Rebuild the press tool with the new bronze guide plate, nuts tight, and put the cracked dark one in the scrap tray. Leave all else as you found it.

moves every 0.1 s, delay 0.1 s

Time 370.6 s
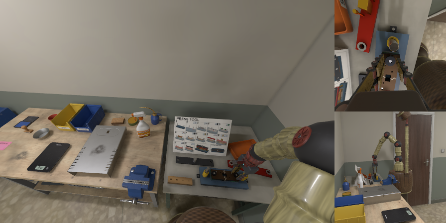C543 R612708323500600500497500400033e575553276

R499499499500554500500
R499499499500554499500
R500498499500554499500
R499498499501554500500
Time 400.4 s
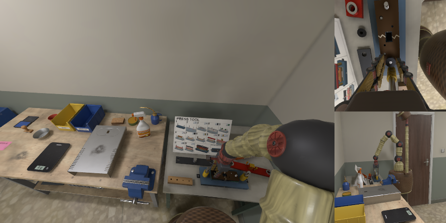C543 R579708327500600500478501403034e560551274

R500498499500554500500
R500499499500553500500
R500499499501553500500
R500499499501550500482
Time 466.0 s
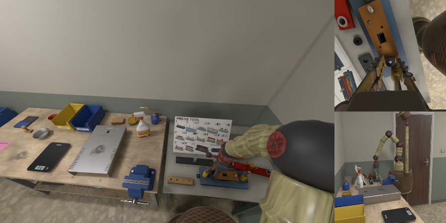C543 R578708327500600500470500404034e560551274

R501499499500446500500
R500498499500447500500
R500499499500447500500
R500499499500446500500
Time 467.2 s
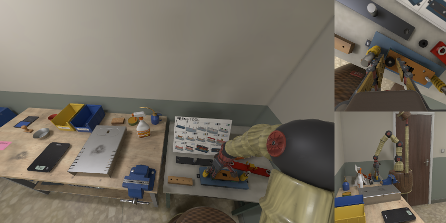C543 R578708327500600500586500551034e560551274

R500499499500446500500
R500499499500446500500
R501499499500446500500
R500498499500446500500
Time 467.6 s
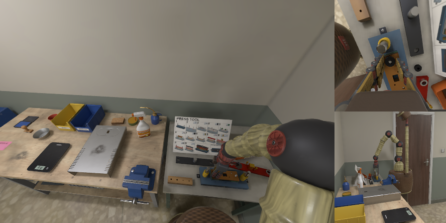C543 R578708327500600500523500597034e560550274

R500498499500447500500
R500498499500447500500
R500499499500450501482
R500499499500467501500
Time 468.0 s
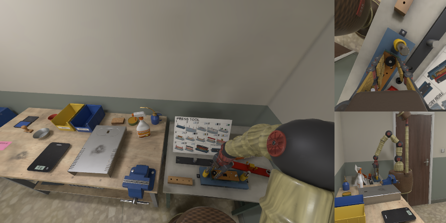C543 R578708327500600500447500585034e560550274

R500499500500486500500
R499499499500496500500
hold
hold
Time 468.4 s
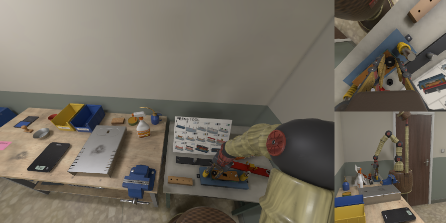C543 R578708327500600500430500571028e560550274

hold
hold
R500498499500523500500
R500498499500546500500
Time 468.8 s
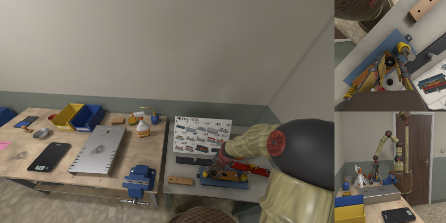C543 R578708327500600500433500574027e560550274

R500498499500554500500
R500498499500554500500
R500498499500555499500
R500498499500555499500
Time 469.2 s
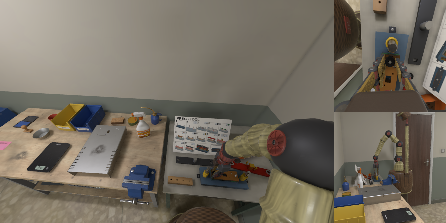C543 R578709327500600500506500600027e560550274

R500498499500555500500
R500498499501555501500
R499498499501555500500
R499498499500556500500
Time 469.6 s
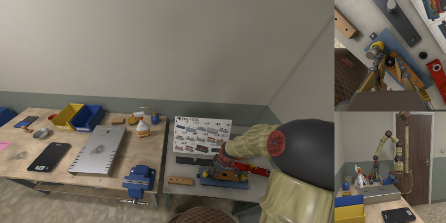C543 R578709327500600500577500564027e560550274

R499498499500556500500
R499498499500555500500
R499498499500555500500
R499498500500555500500
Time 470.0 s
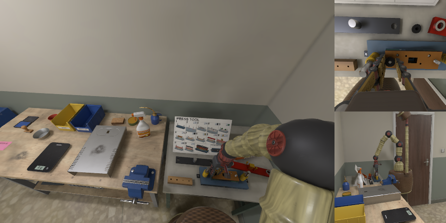C543 R578709326500600500599500487027e560550274

R499498500500555500500
R499498500501555500500
R499498500501555499500
R499498500500555500500
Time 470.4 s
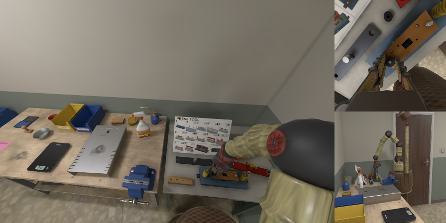C543 R578709327500600500558500418027e560551274

R500498500500555500500
R500498500500555500500
R500497500500555500500
R500497500500555500500
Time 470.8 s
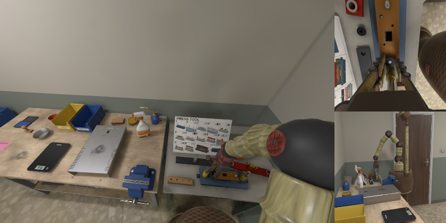C543 R578709326500600500480500402027e560551275

R500497500500555499500
R500497500500555499500
R500497500501555500500
R501497500501552500515
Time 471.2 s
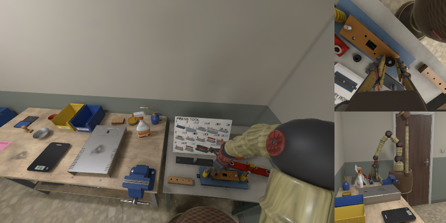C543 R578709326500600500415500447027e560551274

R501498500501534500506
R502498499500515500500
hold
R502498499500497500500
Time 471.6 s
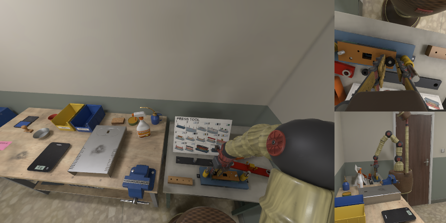C543 R579709327500600500401500487029e561551275

R501499499500477500500
R500499499500457500500
R500499498500448500500
R500499498500446500500
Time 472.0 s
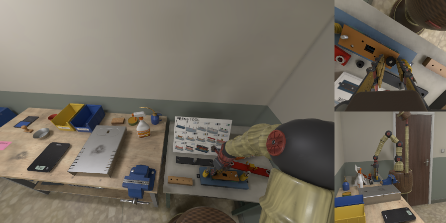C543 R579709327500600500415500448033e561551275

R500499499500446500500
R500499499500446500500
R500499499500446500500
R500499499500446500500
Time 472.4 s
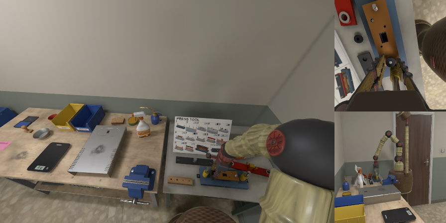C543 R579709327500600500478500402033e560551275

R500498499500446501500
R500498499500446501500
R501499499500447500500
R501499499500447500500
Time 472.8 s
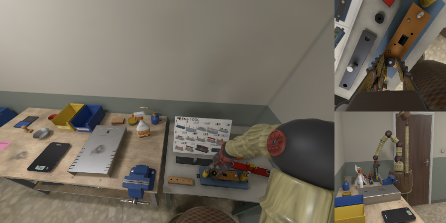C543 R578709327500600500555500417033e560550274

R500499499500446500500
R500499499500446500500
R500499499500446500500
R500498499500446500500
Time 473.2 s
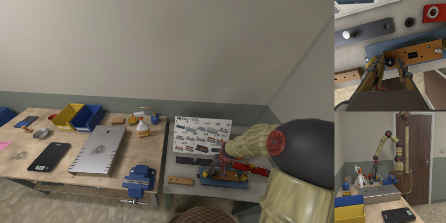C543 R579709327500600500598500481033e560551275

R500498499500446500500
R500499499500446500500
R500499499500447500500
R500499499500447500500
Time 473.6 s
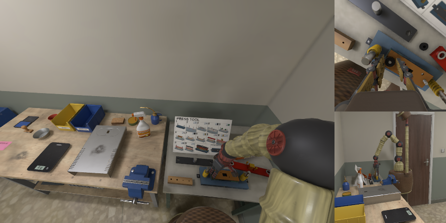C543 R578709327500600500582500558033e560550275

R500498499500446500500
R500498499500446500500
R501498499500446500500
R501499499500446500500
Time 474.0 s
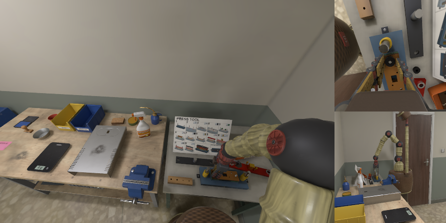C543 R578709327500600500515500599033e560550275

R500499499500446500500
R500499499500450500483
R499498499500467500500
R499498499500486500500
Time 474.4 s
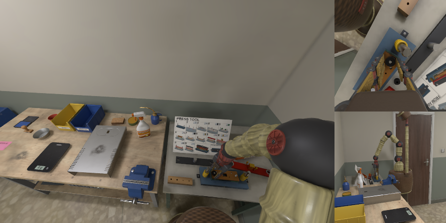C543 R579709327500600500444500583033e560550275

hold
hold
hold
hold
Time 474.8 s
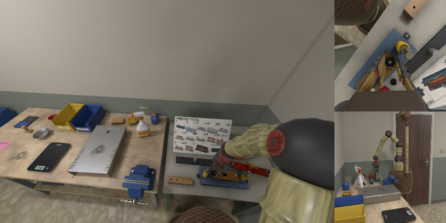C543 R578709327500600500439500579027e560550275

R500499500500523500500
R500499500500545500500
R500499500501554500500
R500499500501555500500
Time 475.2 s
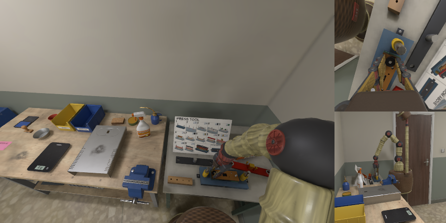C543 R578709327500600500477500597027e560550275

R500499500501556500500
R500499499501555500500
R500499499501555500500
R500499499501555500500
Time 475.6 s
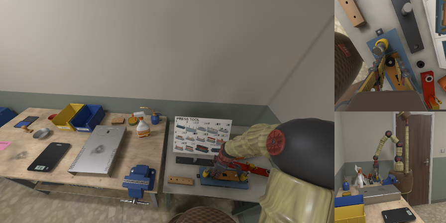C543 R578709327500600500556500583027e560551275

R500499499501555500500
R500499499500555500500
R500499499500555500500
R500498499500555499500
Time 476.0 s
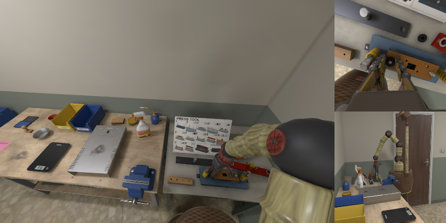C543 R578709327500600500599500516027e560551275

R500498499500556499500
R500498499500555499500
R500498499500555500500
R500498499500555499500
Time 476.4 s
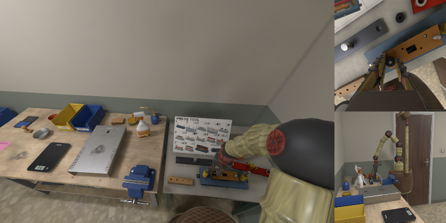C543 R578709327500600500579500439027e560551275

R500498499500555499500
R500498499500555500500
R500498499500555500500
R500498499500555500500
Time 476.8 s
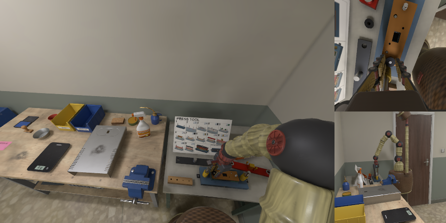C543 R578709327500600500509500400027e560551275

R500498499500555500500
R500498499500555500500
R500498499500556500500
R500498500500556499500
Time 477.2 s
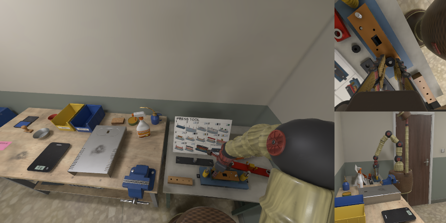C543 R578709326500600500434500425027e560551275

R500498500500555499500
R500498500500551500515
R500498499501534500507
R501499499501515500500
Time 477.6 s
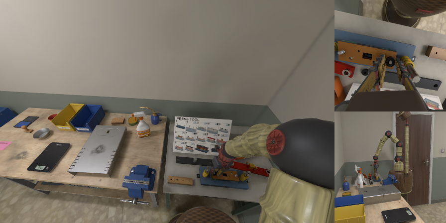C543 R578709327500600500400500492027e560551275

hold
R501499499500496500500
R500499499500477500500
R500499499500458500500
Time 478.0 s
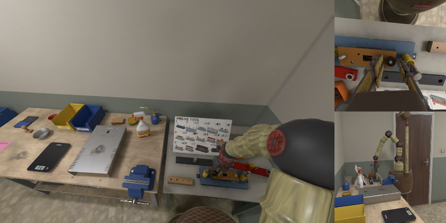C543 R579709327500600500400500493037e561551275

R500499499500448500500
R500499499500446500500
R500498498500446500500
R500498498500446500500
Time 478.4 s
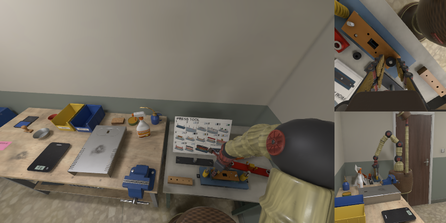C543 R579709327500600500433500426034e561551275

R500499499500446500500
R500499499500446500500
R500499499500447500500
R500498499500447500500
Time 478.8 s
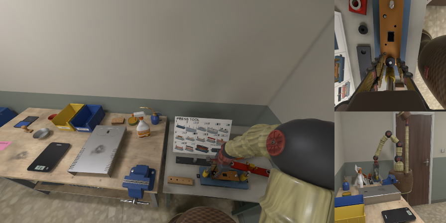C543 R578709327500600500507500400034e560551275

R500498499500446500500
R501499499500446500500
R501499499500446500500
R500499499500446500500
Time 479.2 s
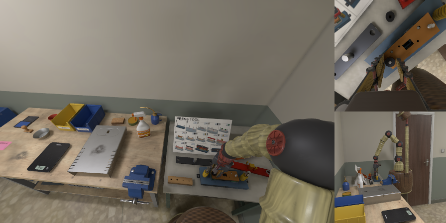C543 R579709327500600500576500435034e560551275

R500498499500446500500
R500498499500447500500
R500499499500447500500
R500499499500446500500
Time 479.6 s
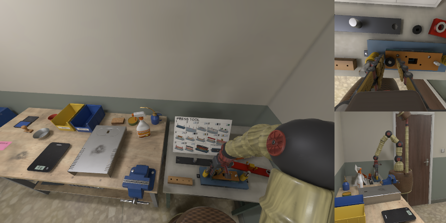C543 R578709327500600500600500509034e560551275

R500499499500446500500
R501498499500446500500
R501499499500446500500
R500499500500446500500
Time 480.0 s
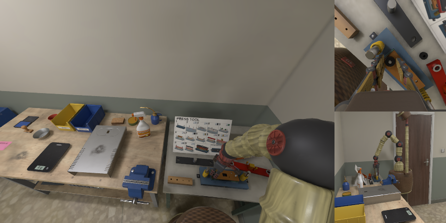C543 R579709326500600500562500578034e561551275

R500499499500446500500
R500498499500446500500
R500498499500447500500
R500499499500450500482
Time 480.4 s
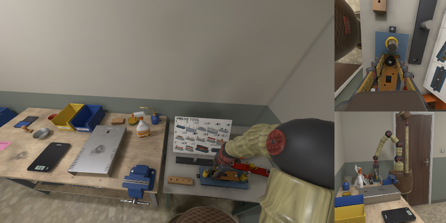C543 R579709327500600500487500599034e561551275

R500499499500467500500
R499499499500486500500
hold
hold
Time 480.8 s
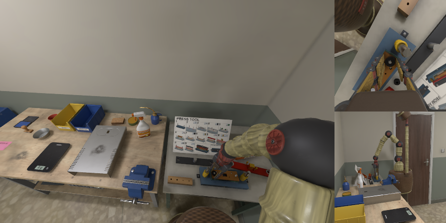C543 R578709327500600500449500586031e560551275

hold
hold
hold
R500498499500522500500
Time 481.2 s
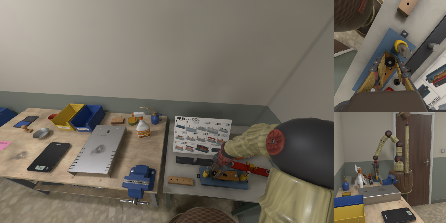C543 R578709327500600500449500586027e560551275

R500498499500545500500
R500498499500555500500
R500498499500555500500
R500498499500555500500
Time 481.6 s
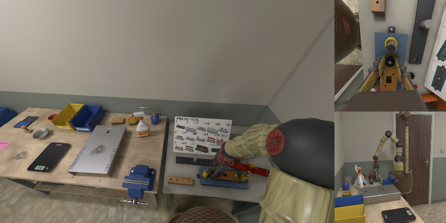C543 R578709327500600500510500600027e560551275

R500498499500556500500
R500498499500556500500
R500498499500555499500
R499498499500555499500
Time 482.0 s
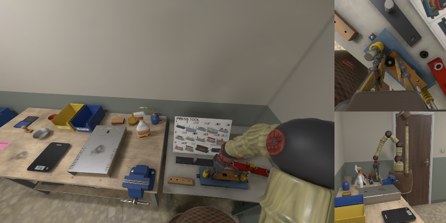C543 R578709327500600500580500560027e560551275

R499498499501555500500
R499498499501556500500
R499498499500556500500
R499498499500555500500
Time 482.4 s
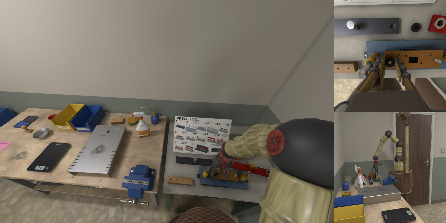C543 R578709327500600500598500482027e560551275

R499498499500555500500
R499498500500556500500
R499498500500556500500
R499498500500555500500
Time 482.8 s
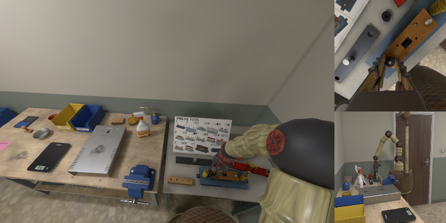C543 R578709327500600500554500416027e560551275

R499497500500555499500
R499497500500555499500
R500497500500555500500
R500497500501556501500
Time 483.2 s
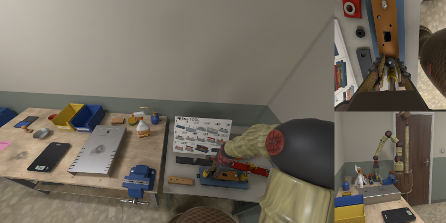C543 R578709326501600500475500403027e560551275

R500497500501556500500
R500497500500556500500
R500497500500556500500
R501498499500556500500
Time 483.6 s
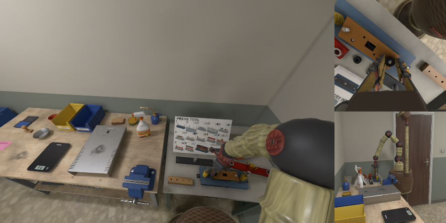C543 R578709327500600500412500452027e561551275

R501498498500552499500
R500498497500534499500
R500498497500515500500
hold
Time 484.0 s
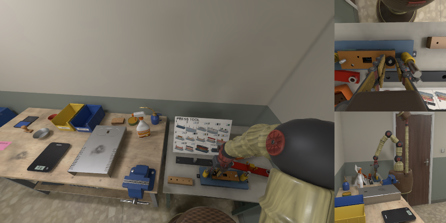C543 R578709327500600500400500508028e560551275

hold
R500498498500502500515
R500498498500502500509
hold
R500498499
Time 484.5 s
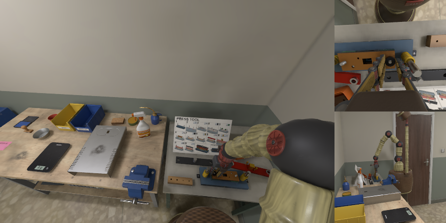C543 R578709326500600500401500511028e560551274

hold
hold
hold
hold
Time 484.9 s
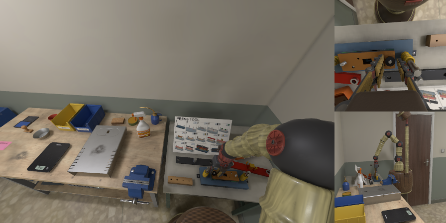C543 R578709327500600500401500512037e560551275

R500488498
R500476498
R500463499
R501459499
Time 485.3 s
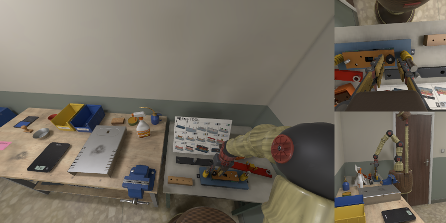C543 R578703326500600501401500512037e559548270

R503464502
R505475504
R510490509
R515503512499500500506
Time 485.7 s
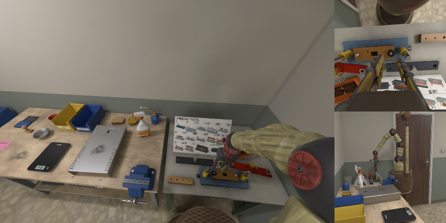C543 R580689328500600501401500511037e556544261

R521517517
R525527520500499500500
R527532522
R528533523
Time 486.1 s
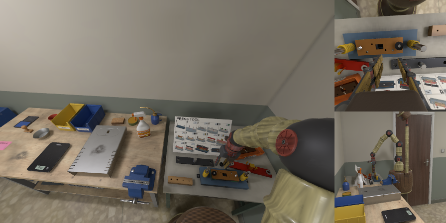C543 R589698336500600499401500511043e562548272

R528532522
R526530521501499499500
R520524516
R514516511
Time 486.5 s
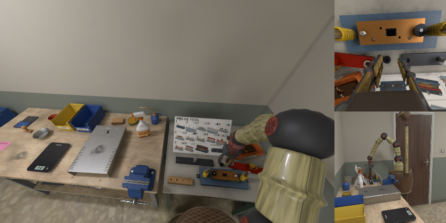C543 R600712345499600499400499510043e572558288

R506507505
hold
hold
hold
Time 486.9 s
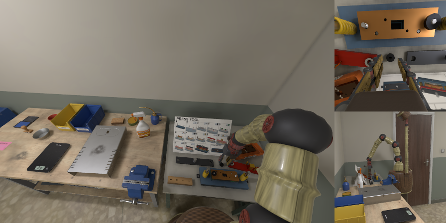C543 R603716347500600500400500510043e575561293

hold
hold
R500508500
R500517501
R499521500
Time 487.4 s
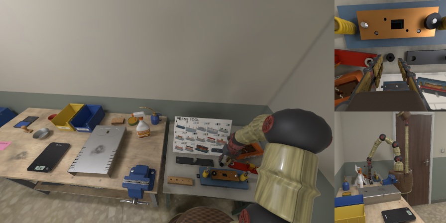C543 R603717348500600500400500510043e575562294

R499518500501500500473
R499511499
R500504498
hold
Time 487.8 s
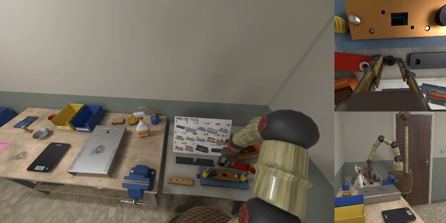C543 R602725348500600500400500510043e577567298

R499499499
hold
hold
hold
